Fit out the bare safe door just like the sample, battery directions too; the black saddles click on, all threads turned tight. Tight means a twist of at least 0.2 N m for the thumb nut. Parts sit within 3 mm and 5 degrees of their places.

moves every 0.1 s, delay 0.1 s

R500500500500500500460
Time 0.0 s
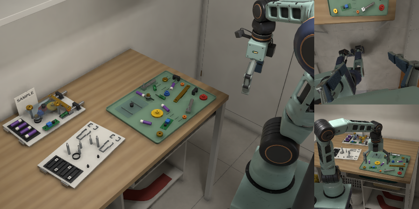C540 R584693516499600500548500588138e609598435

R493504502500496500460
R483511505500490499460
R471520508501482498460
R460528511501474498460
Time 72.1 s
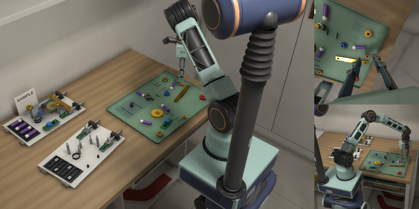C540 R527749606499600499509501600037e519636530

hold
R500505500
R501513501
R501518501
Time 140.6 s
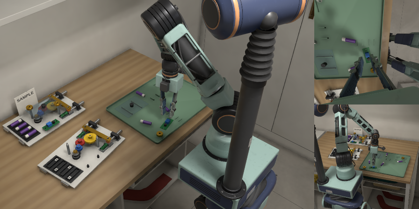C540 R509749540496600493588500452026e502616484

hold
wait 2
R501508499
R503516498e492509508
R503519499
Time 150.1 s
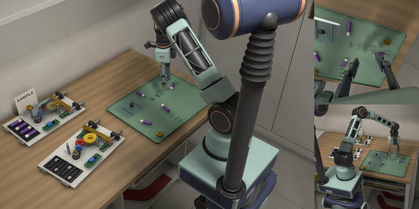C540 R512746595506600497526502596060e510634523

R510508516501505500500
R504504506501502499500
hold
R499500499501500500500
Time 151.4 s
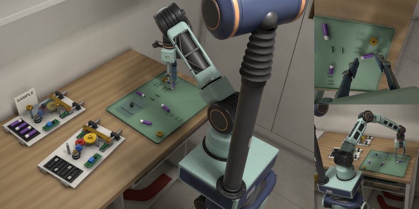C540 R516754602506600497533501594060e510640528

R499508500e497504500
R500504500e499502500
Re500500499
hold
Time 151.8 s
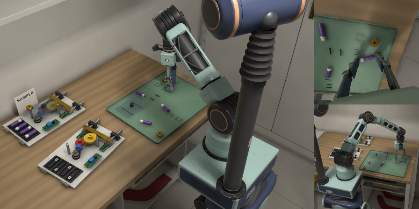C540 R516757602506600497533501594060e510641528

hold
R500500500500500500480
hold
hold
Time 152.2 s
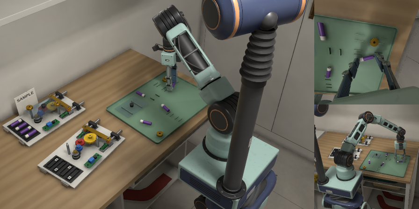C540 R516757602506600497533500594051e510641528

hold
hold
hold
R500495500
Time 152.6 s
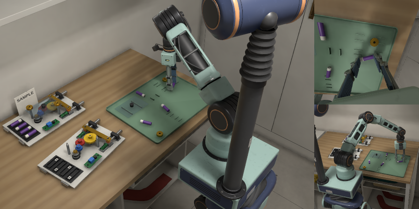C540 R516757601506600497533501594049e510641528

R500486500
R496475495
R490465486
R481464473500501500500
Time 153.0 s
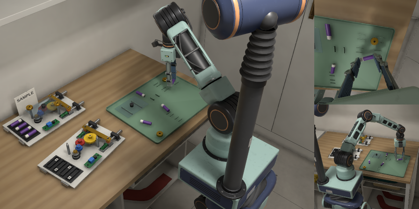C540 R514747599506600498533500594049e510635523

R472474460500502500500e488472462
R466486452500503500500e485477460
R464494450499503500500e487482462
R466497451499503500500
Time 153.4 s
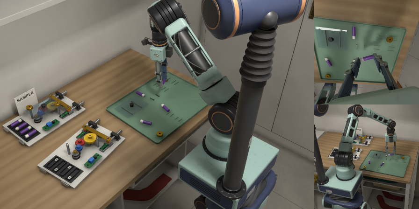C540 R500739579506600498537500593049e505623506

R465499450499503500500
R464499450499503500500
R464498450499502500500
R464498450499502500500e494493465
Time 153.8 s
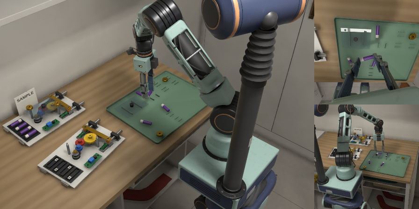C540 R485738557506600498541500591049e503617490

R464498449500503500500e494495465
R465499450500503500500e496495468
R465498451499503500500e497496471
R465498451499503500500e497498472
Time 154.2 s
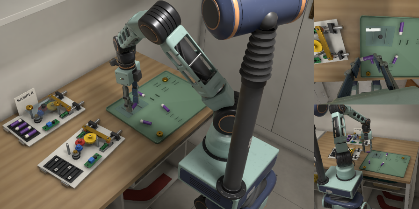C540 R469738534506600497545500589049e501615475

R465499451e497500472
R464499451500502501500e497501473
R464498451499503501500e497503475
R464498450499503500500e496504475
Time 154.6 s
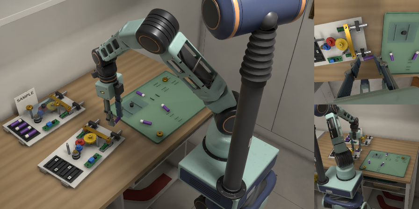C540 R453737512506600497548500588049e499616462

R465499450500503500500e495506476
R465499451500503501500e494507476
R464498450499503501500e493510477
R464500450499502501500
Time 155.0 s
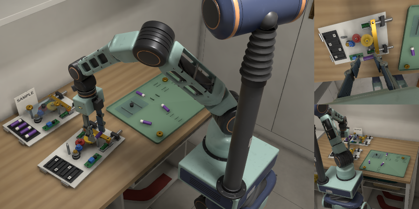C540 R438736489506600497552500585049e497619451

R464505451500502501500
R467514454500503501500
R473528462
R481533474499501501500
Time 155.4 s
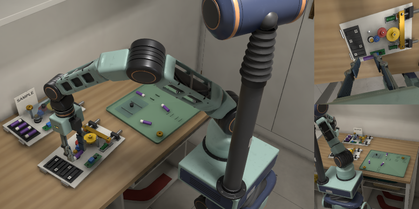C540 R424743469506600497555500584049e490628443

R490527489e488518493
R498516498e493510496
R500506501e498503500
R500501501500500500500e500500501
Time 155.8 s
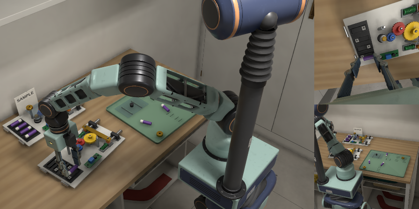C540 R422751466505600496555501583049e487633441

hold
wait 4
R500501500
R500503500
R500504501
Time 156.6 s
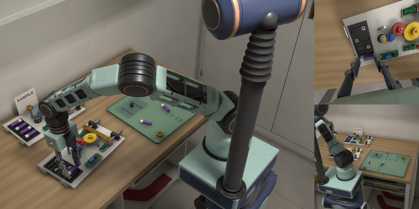C540 R422751466505600496555501583049e487634441

R499505501
R499505500499499500500
R500505500
R501505500500500500500
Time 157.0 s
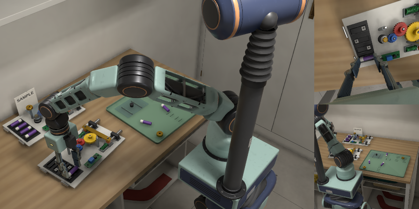C540 R421753466505600495555501584049e486635442

R501505500
R500505500
R500506500
R500507500
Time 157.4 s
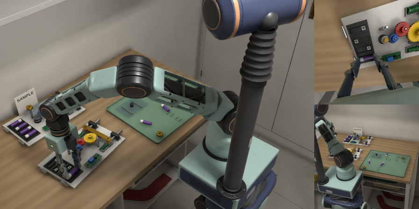C540 R422755466505600495555501583049e485636442

R500508500
R499510500
R499512500
R500512500
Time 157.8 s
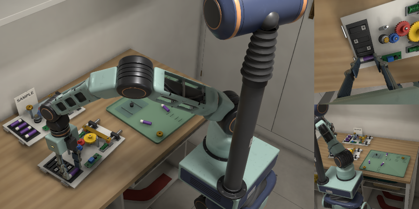C540 R422755466505600495555501584049e485636442

R499501500
hold
hold
hold
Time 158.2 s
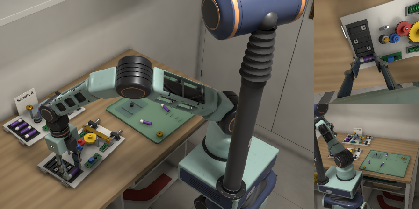C540 R422755466505600495555501584049e485636442

hold
hold
R500501500500500500510
R500501500500500500507
hold
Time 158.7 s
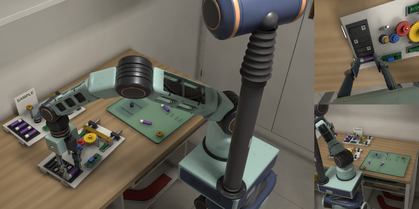C540 R422755466505600495555501583054e485636442

hold
R499499500
R500492500
R501481502
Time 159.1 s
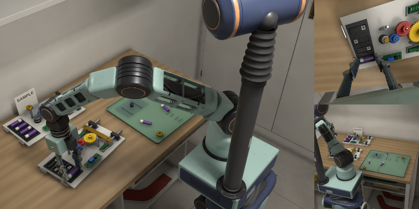C540 R421755466505600495555501584056e485635442

R506469511501500501500
R511462523
R518469538500501500500
R524483549500501500500e509484519
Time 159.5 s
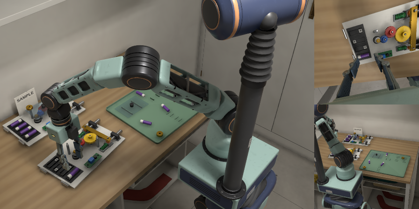C540 R425741473504600496555501583056e492625447

R526495554500501500500
R528500556501502500500
R528503558
R527503556501501500500
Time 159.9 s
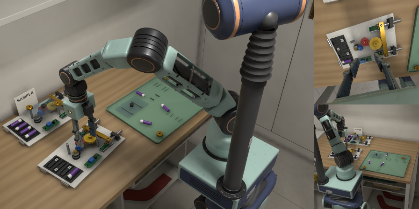C540 R436739497503600497557501582056e494621457

R527503556501501500500e499500526
R527503555501501500500e498502526
R528503555501501500500e498503529
R527503555e499504530
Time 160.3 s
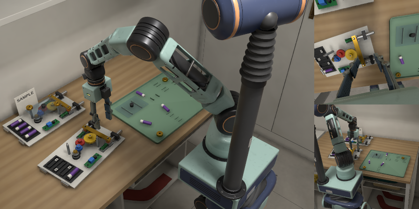C540 R448740522503600497558501581056e493621470

R527503556501502501500e499506532
R526503555
R526502555501501500500
R527503556501501500500
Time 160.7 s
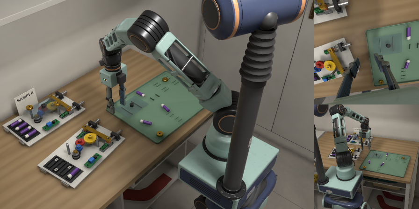C540 R460741547501600498560501580056e493625485

R527503556501501501500
R527504556501501501500e503515536
R527507555501502501500e502519536
R524510551
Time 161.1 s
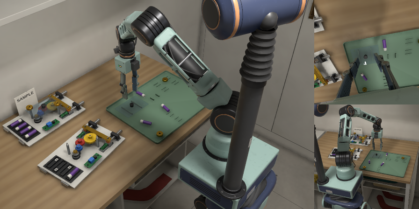C540 R472743572501600498561501579056e494632503

R518513537
R510514521
R504509508
hold
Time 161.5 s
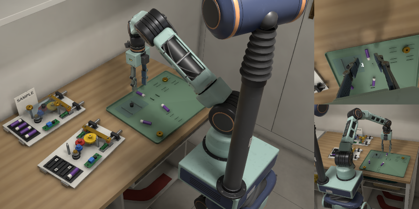C540 R478749587500600498562501578056e496638512

hold
R499500499501500500500
hold
hold
